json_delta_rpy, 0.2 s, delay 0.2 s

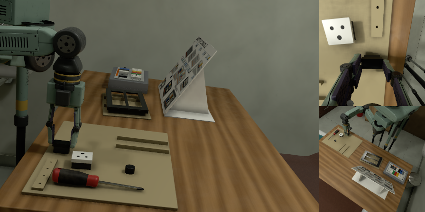R 507 -291 49, 0 0 -100, -96 -30 0, 44. Base. Camera 939 -1144 454, -21 93 -29, 96 26 14

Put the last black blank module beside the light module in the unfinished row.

{"arm": {"position": {"x": 0.1, "y": 1.0, "z": 20.0}, "grip": 0.27}}
